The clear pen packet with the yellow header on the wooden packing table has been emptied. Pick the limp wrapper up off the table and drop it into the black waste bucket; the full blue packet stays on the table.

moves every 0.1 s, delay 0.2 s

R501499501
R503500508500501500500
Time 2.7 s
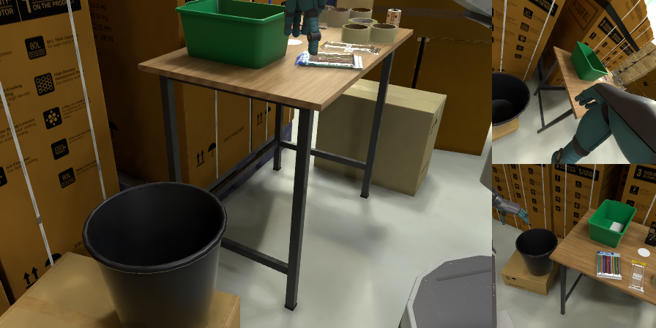C530 R524545437500600501476499597093t515490622i521603619m504605623r487605619l472601598e557506413

R506501518500502500500
R510502530500503500500
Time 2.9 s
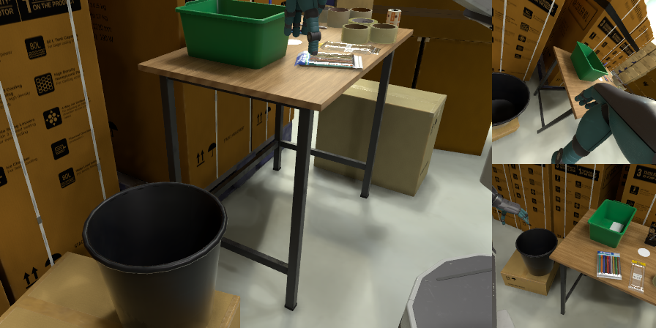C530 R524545438501600501477499597093t515490622i521603619m504605623r487605619l472601598e557506414

R514503540500504500500
R516504546500505500500
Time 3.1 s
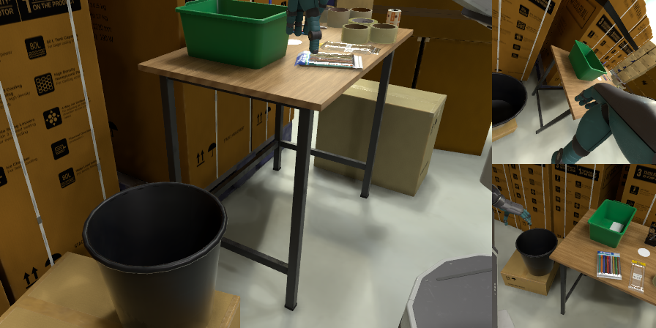C530 R525546442501600501478499598093t515490622i521603619m504605623r487605619l472601598e557506416

R517506549500505500500
R518507550500505500500
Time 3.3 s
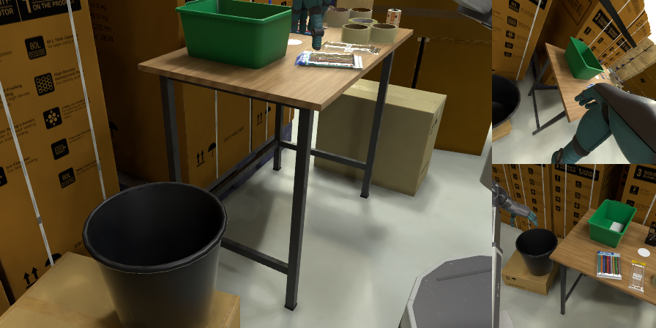C530 R529547453501600500482500598093t515490622i521603619m504605623r487605619l472601598e560508427

R518507550500506500500
R519507552501506500500
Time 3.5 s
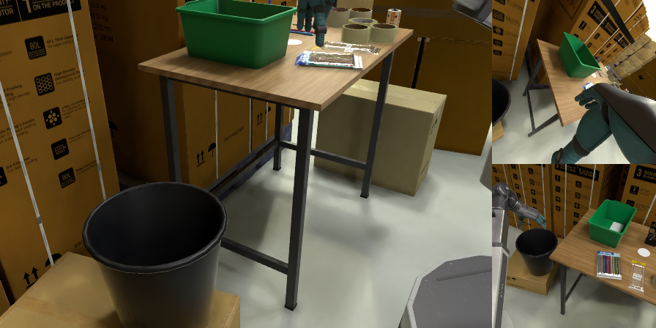C530 R533548464501600500486500599093t515490622i521603619m504605623r487605619l472601598e563509436

R518507551501505500500
R519508551501505500500
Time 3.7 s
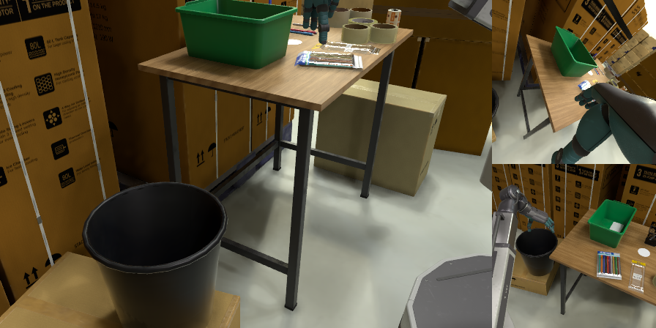C530 R537550475501600500490500600093t515490622i521603619m504605623r487605619l472602598e565511444

R519508550500506501500
R519507549500506501500
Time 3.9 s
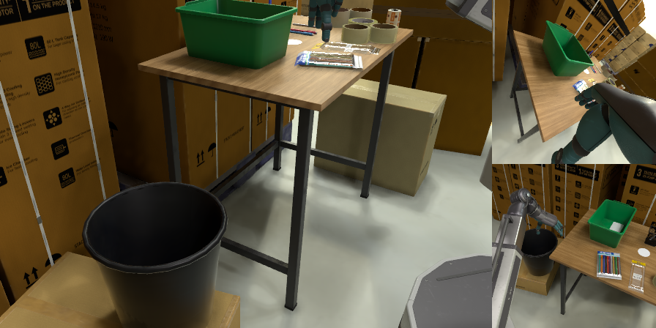C530 R541552486501600500494500600093t515490622i521603619m504605623r487605619l472602598e568512453

R519507550501506500500
R518507550501505500500
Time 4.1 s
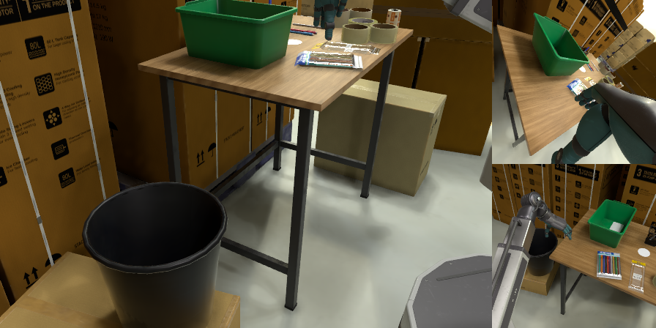C530 R545554496500600499498501600093t515490622i521603619m504605623r487605619l472602598e571514462

R519507551501505500500
R519506550501506500500
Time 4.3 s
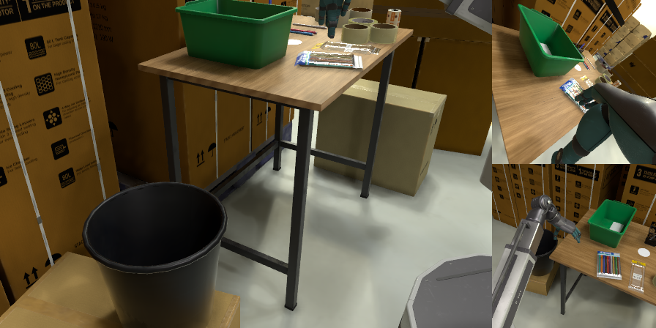C530 R548555504500600500501500600093t515490622i521603619m504605623r487605619l472602598e572514466

R519505551501506500500
R519505550501505500500
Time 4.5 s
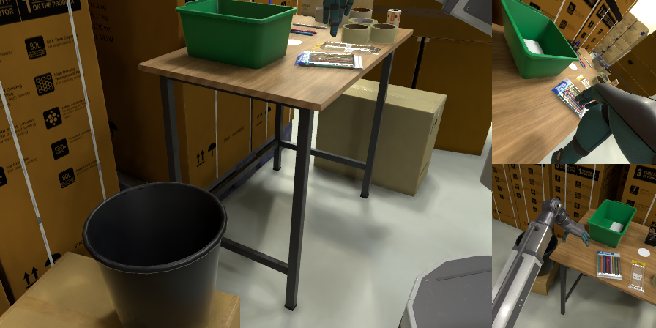C530 R553557518500600500506500600093t515490622i521603619m504605623r487605619l472602598e575516479

R520505551501506500500
R519504551500506500500
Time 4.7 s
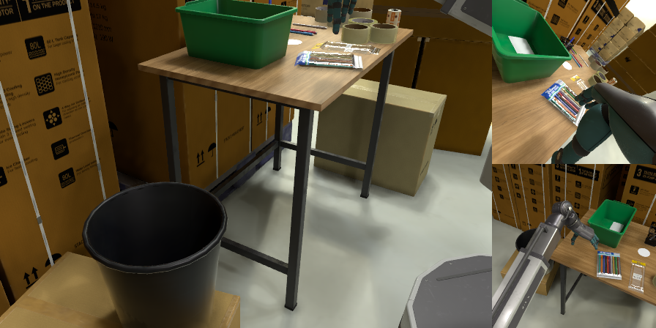C530 R557558528500600500510500599093t515490622i521603619m504605623r487605619l472602598e577517488

R519503551500505500500
R519503551501505500500
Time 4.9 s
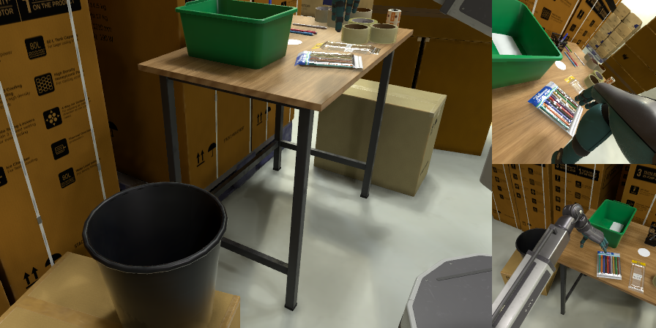C530 R561559539500600499515501599093t515490622i521603619m504605623r487605619l472602598e579518498

R519503551501506500500
R519502551501506500500
